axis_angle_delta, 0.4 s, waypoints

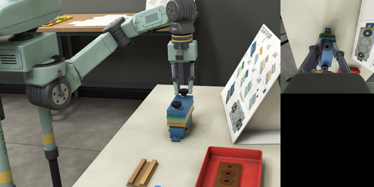R 649 110 984, 0 0 -100, 99 10 0, 28. Base. Camera 920 -1076 1406, -31 89 -34, 95 31 -7

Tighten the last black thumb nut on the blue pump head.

position: 0.0 0.1 0.0; rotation: 0.00 0.00 -1.00 52.4; gripper: 2.1
base: 0.0 0.0 0.0
